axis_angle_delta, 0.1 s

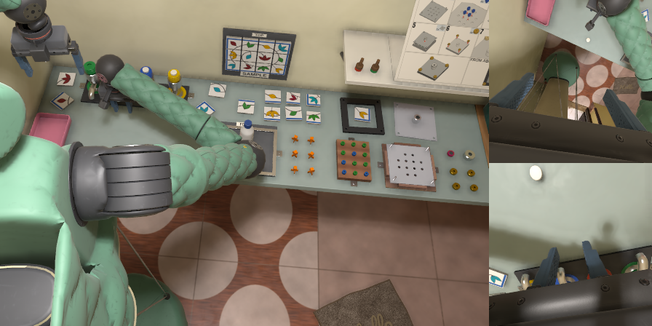R 631 -116 918, 0 -1 -100, 17 98 0, 38. L 443 -37 1347, 0 0 -100, 0 -100 0, 110. Camera -303 -366 2200, 47 -10 -88, -11 -99 6

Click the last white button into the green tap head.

right position: -4.9 -0.7 -2.0; rotation: 0.06 0.98 0.21 0.2; gripper: 3.8
left position: 0.0 0.0 0.0; rotation: 0.92 -0.11 -0.36 0.1
